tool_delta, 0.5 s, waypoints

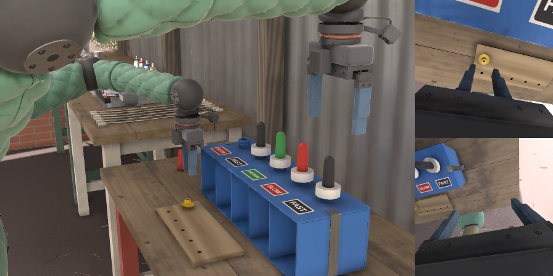R 205 212 793, 0 100 0, 37 0 -93, 110. L -59 484 1300, 0 100 0, 37 0 -93, 35. Base. Camera 611, -1 29 96, 100 2 0

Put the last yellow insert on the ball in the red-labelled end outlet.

R500500500500500500500 L489503591500500500500 B500500500
